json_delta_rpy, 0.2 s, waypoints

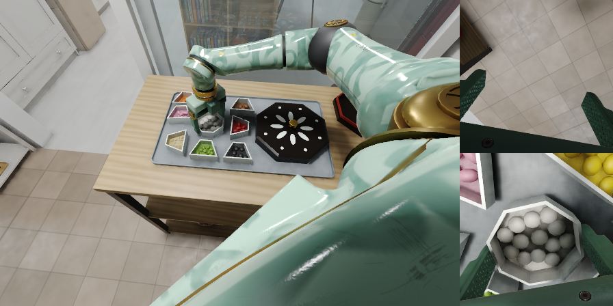R 519 -280 35, -1 0 -100, 0 -100 0, 92. L 342 384 121, 0 0 -100, 0 100 0, 110. Base. Camera 139 -45 549, 40 -34 -85, -65 -76 0

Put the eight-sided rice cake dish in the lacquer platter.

{"right": {"position": {"x": -2.7, "y": -3.5, "z": 42.1}, "rotation": {"roll": -0.4, "pitch": -0.2, "yaw": 0.0}, "grip": 0.74}, "left": {"position": {"x": 0.0, "y": 0.4, "z": 0.4}}, "base": {"forward": 0.0, "left": -0.1, "turn_left": 0.0}}
